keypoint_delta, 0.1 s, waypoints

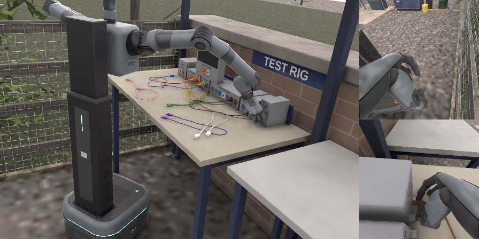R 473 689 1595, 42 86 28, 21 21 -95, 0, tips 13 35 107, 25 54 109, 6 45 64, -14 43 56. L -586 576 2171, -37 88 29, 36 -15 92, 18, tips 17 -22 108, 26 -71 109, 6 -44 74, -13 -41 66. Base. Camera 1568, 3 41 91, 100 -7 0

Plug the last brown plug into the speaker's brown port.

R505498503500499506502501498t506512495i499489493m500500501r500500500 L500500499500499498502498507t500500500i500500500m500500500r500500499 B500500500
